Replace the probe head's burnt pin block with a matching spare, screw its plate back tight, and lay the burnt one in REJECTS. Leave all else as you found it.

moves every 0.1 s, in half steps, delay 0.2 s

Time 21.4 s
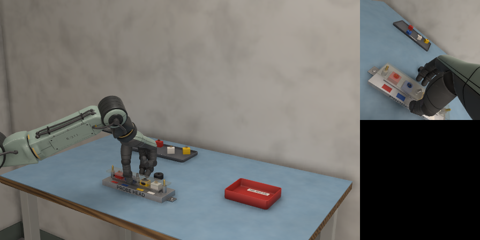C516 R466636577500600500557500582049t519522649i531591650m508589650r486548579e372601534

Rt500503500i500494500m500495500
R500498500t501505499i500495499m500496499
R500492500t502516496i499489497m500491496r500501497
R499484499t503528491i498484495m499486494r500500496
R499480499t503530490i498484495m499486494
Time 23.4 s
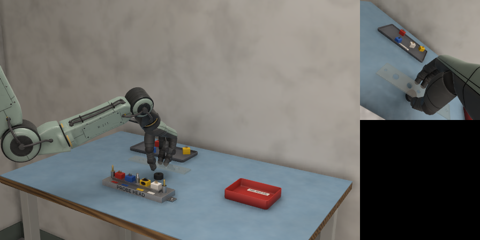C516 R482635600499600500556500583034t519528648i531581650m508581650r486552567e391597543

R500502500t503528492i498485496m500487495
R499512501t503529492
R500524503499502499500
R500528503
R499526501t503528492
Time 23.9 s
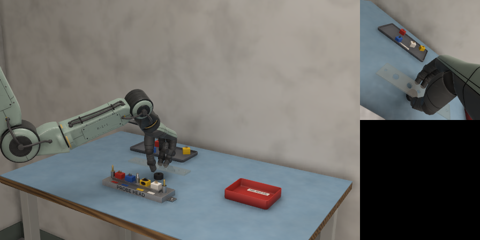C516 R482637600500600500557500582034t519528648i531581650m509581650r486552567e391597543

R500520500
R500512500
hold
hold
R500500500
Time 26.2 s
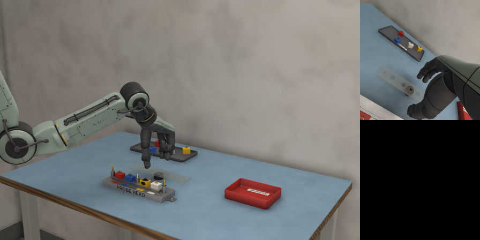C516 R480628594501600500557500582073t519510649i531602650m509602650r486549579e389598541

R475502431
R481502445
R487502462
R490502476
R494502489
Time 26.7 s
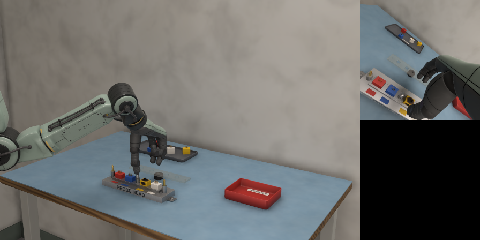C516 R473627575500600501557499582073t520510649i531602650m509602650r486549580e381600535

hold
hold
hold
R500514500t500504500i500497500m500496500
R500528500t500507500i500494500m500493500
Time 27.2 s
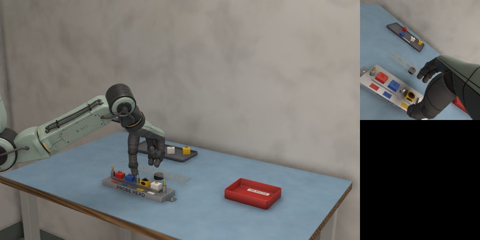C516 R472627573500600500557500582073t520510649i531602650m509602650r486549580e380600534

R499534499t500510500i500491500m500490500
R499534499t500511500i500489500m500489500
R500532500t500510500i500489500m500489500
R500528500t500510500i500489500m500489500
R500518500t500509500i500489500m500489500
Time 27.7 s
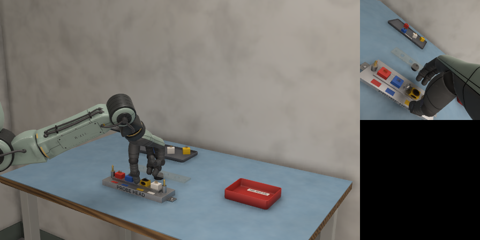C516 R472635573499600500557500582051t520521649i531591650m509591650r486549580e378600534

R500510500t500509500i500489500m500488500
Rt499510500i500493500m500494500
Rt499510500i500493500m500494500
Rt500500499i500498499m499498499
Rt501505498i499493498m499493498r500500498
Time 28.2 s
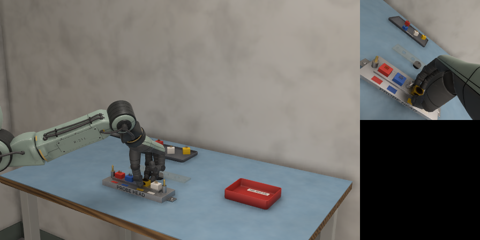C516 R473638573500600500557500582022t520535649i531576650m509576651r486549580e377601534

Rt501506498m499493498r500500496
R500488500t501508498i499494499m500492498
R499474499t501508498r500500496
R504454499t501509498i499494498m500493497r500500497
R514444500t501511497i499493498r500500497
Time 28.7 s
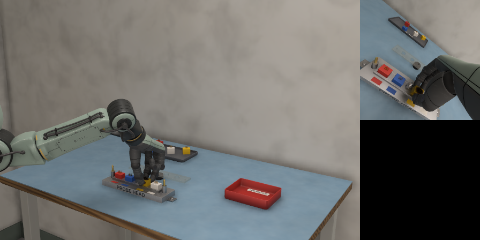C516 R473636573500600500557500582016t520537648i531572650m508572650r486549576e377601534

R545452499t501512497m499493497r500501497
R576468499t501514496r500501497
R598484497
R609496497i499493498r500501497
R609506497
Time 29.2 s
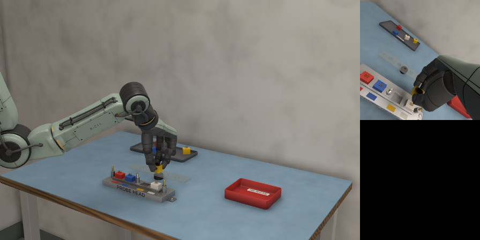C516 R485625573499600500557500582015t520537648i531571650m508572650r486550571e389598535

R605514499
R593532499500500497500r500501498
R578550498
R549560498
R524558498
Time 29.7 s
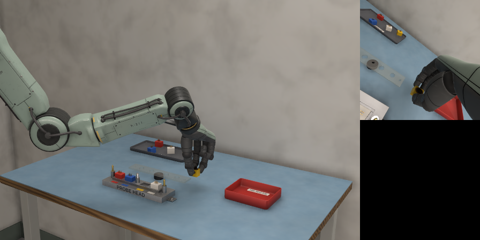C516 R512630573498600500556501583015t520537648i531571650m508572650r486551568e414587537

R506546500
R499532501
R499518501
hold
hold
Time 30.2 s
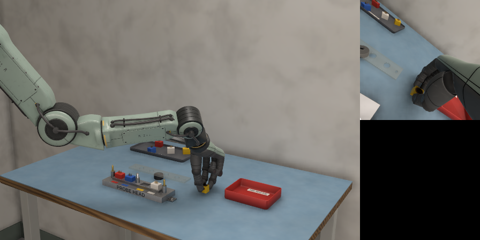C516 R518642573499600500556500583015t520537648i531571650m508572650r486551567e420584537

hold
Rt500508498i499496499m500496499
R500502500t500501500i500499500m500499500
R500500500t500499500i500501500m500501500
hold
Rt500499500i500501500m500501500
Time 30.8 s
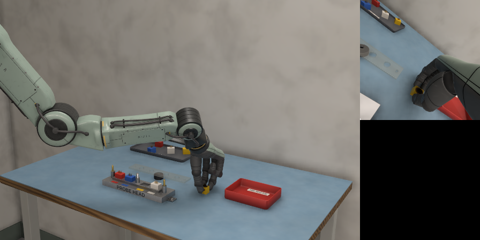C516 R518643573500600500557500583017t519536648i531572650m508572650r486551567e419584537

R500498500i500501500m500501500
R500494500t500496500i500505500m500505500
R500490500t500491500i500510500m500510500r500498505
R500480500500502500500t500491500i500511500m500511499r500497508
R499466501500504500500r500498509
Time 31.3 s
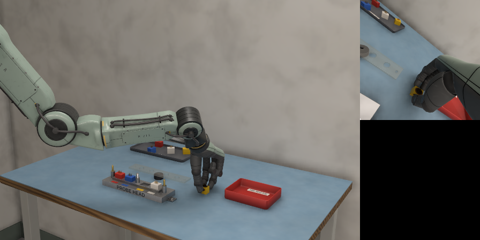C516 R518642573500600500557500582023t519533648i531575650m508576650r486551567e419584537

R497448514500512500500t500499500r500499507
R495438531500520500500r500500505
R491448561500524500500
R488468589500524500500
R487486605499524501500
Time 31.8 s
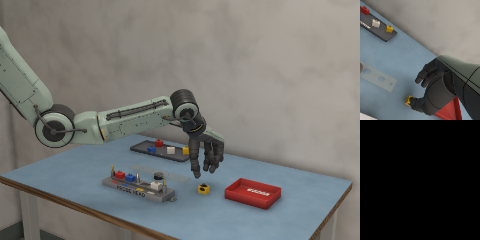C516 R517630577500600500566500575039t519526648i531585650m508585649r486548579e417585538

R486496609500524500500
R486500609500524500500
R484500608500524500500
R486498609501524499500
R486498609501524499500
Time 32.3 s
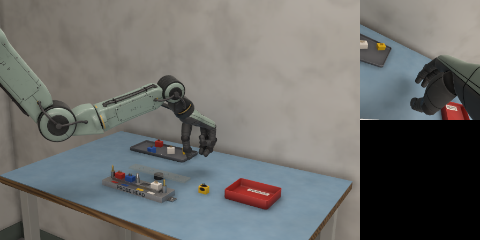C516 R513627606499600500581501558039t519527648i531585650m508585649r486548579e414585551

R486500609501524499500
R486500609501524499500
R486498606500524500500
R486498603500524500500
R487500591500524497500
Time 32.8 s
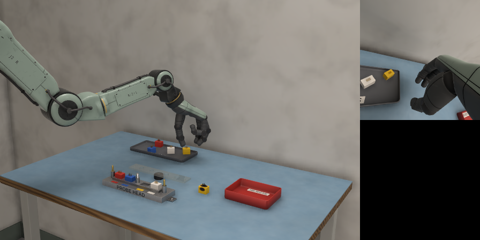C516 R509627636499600500593501538039t519527648i531585650m508585649r486548579e414580568

R490500574500524497500
R493504550501520499500
R496506530501516501500
R497506511
R500500503501502499500
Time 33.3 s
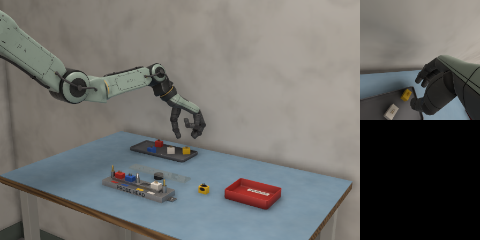C516 R506628656500600500599500517039t519527648i531585650m508585649r486548579e416567585

hold
R500500500500500500500
hold
hold
R501514501500502500500
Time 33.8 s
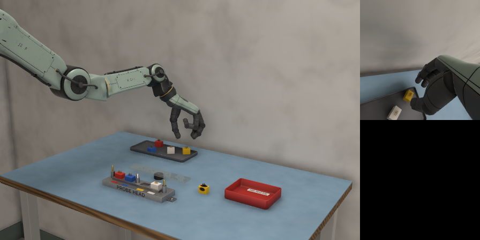C516 R506628657500600500599500515039t519527648i531585650m508585649r486548579e416566587

R501530501500504500500
R501540501500504500500
R501540501
R500534500
R500530500
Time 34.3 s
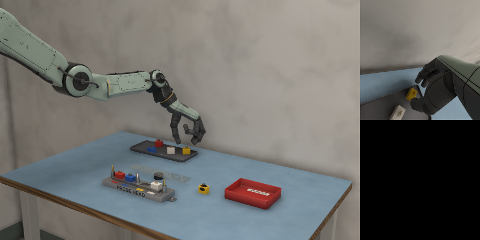C516 R506635658499600500599501512039t519527648i531585650m508585649r486548579e418563589

R499522499
R500510500
R500504500
hold
hold
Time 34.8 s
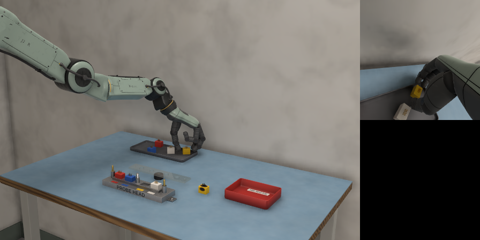C516 R506641658500600500599500512039t519527648i531585650m508585649r486548579e419561590

R500500500t500503501i500496500m500497501
R500502500t500507501i500494500m500494501
R500500500t500506500i500499500m500491500
Rt500506500m500494500
Rt500502499i500497499m500499499
R500500500t500506498i499494499m500499499r500500499
Rt500508498i499492499m500497498r500500496
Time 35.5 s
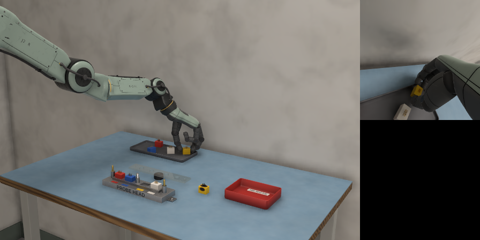C516 R506641658500600500599500512028t520533649i531583650m508578650r486548579e419560590

R500496500t500509498m500495498
R500488500r500500496
R500476500500502500500t501509498m500494498r500500497
R500456497500510500500t501510498i500496499r500500497
R500442492500518500500r500501497
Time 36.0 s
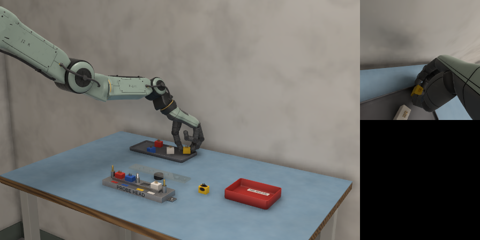C516 R507640658500600500599500512024t520535648i530579650m508578649r486548575e419561590

R502442469500524500500i500495499r500501497
R508452443500528500500t500512497i499494499m500494498r500501497
R513468421499530501500t501514496i499494498m500493498r500501497
R516484406499530501500r500501497
R514496402499532501500i499493498m500492498r500501498
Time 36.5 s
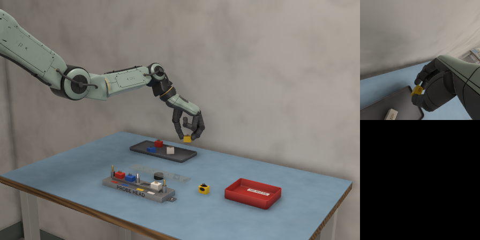C516 R507627651500600501600500494023t520536648i531578650m508578649r486550571e416566587

R514504399497532500500r500502499
R514514402497530500500
R513526407499532501500
R512542422499532501500
R509554442499530499500
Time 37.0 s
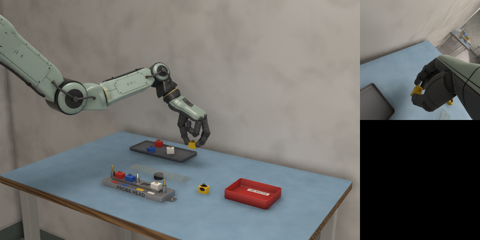C516 R512626625500600501594500466023t520536648i531578650m509577650r486552568e415574576

R505556466499522499500
R503548486499516499500
R500534497
R500524500
hold
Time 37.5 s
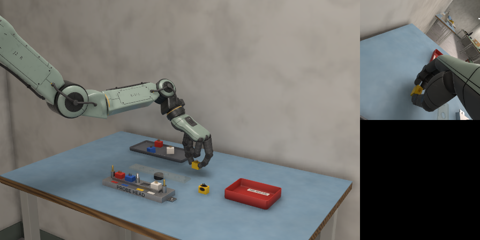C516 R514639611500600500583500444023t520536648i531578650m509577650r486552568e417575573

hold
hold
hold
Rt500507498i500496499m499496498
Rt500501500i500499500m500499500
Rt500499500i500501500m500501500
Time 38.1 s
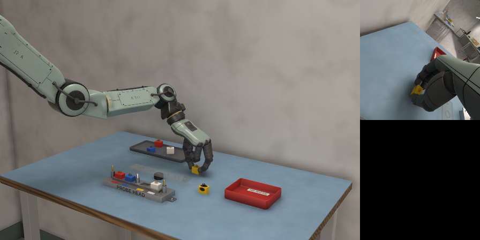C516 R514642611501600500583500444023t520536648i531578650m509577650r486552568e418574574

hold
R501502499500492500500t500500499i500502500m500501500
R503504497500480500500t500499500m500501500
R501504496500460500500t500495500i500505500m500506500r500500501
R500500497500442500500t500490500i500508500m500509500r500498505
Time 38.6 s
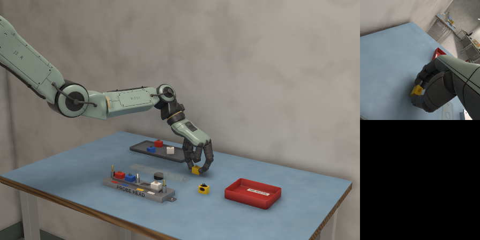C516 R514642611500600500585500448026t520534648i531580650m508579650r486552568e417574573

R499500499500436500500m500509500r500499506
R500498500500440500500m500505500r500499506
R501500501500442500500r500499506
R501500501503442500500r500498505
R500500500503442500500r500498504
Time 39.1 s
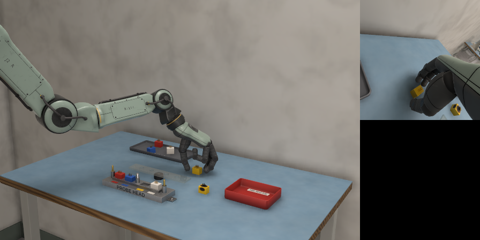C516 R514643611500600499600500498045t520524648i531588650m508589650r486551574e411583563

R499498499500444500500
R501498499500444500500
R501500499501444501500r500500501
R500500500501444501500
R500498500501446501500
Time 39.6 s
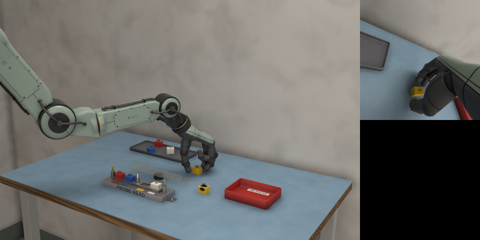C516 R514643611500600499586500550046t520524648i531588650m508589650r486548579e412585556

R500498500501464501500
R500498500501486501500
hold
hold
R501502501500486500500i499499500m500498500
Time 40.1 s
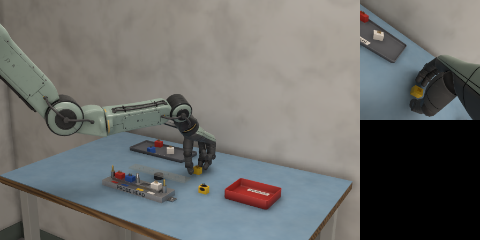C516 R514642611500600499566500576046t520524648i531588650m508589650r486549580e418582554

R501502501500472500500t500503501i499495500m500495500
R501500501501478501500t500507501i500492500m500492500
Rt499510501i500489500m500490500
Rt499512500i500489500m500489500
Rt500511500i500494500m500494500
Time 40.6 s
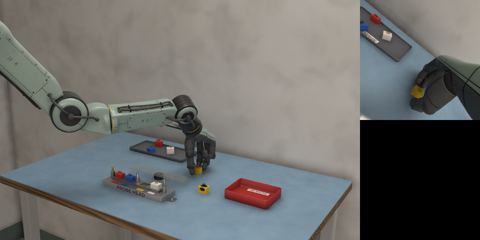C516 R515643611500600500554500584036t520528649i531582650m508583650r486549580e422579554

Rt500505500i500495500m500494500
Rt500500499i500499500m500499500
Rt500505498i499496499m500496498r500500499
Rt501511496i499494498m499495497r500500496
R500488500t502515496i499493498m499493497
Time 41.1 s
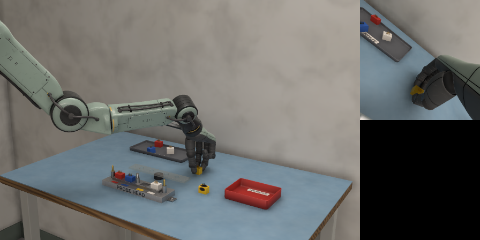C516 R514643611500600500554500584018t519537649i531574650m509574650r486549580e422579554

R499470499i499493498m499494498r500500496
R490448490499500504500t501514496i499492498r500500497
R477434478499502507500r500500497
R457436461497502509500r500501497
R437450444497500511500m500493497r500501497
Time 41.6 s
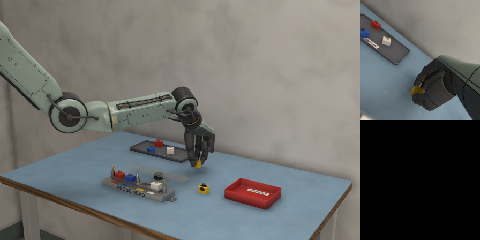C516 R513634610498600500555501584015t519539648i531573650m508573650r486549574e421580553

R427468434497500511500
R423484430496502513500r500501497
R421496429496500513500
R421502429496500513500
R421504429496500513500r500501498
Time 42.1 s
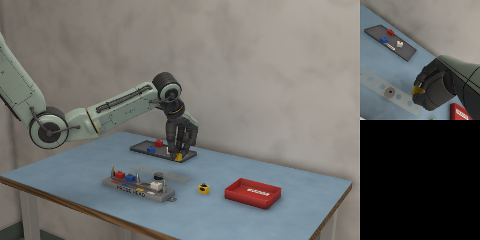C516 R495624593490599497556508583015t519539648i531573650m508573650r486550570e410588545

R424506432496500513500
R439518443496502513500
R454530458497502511500
R474532478497500509500
R491526492
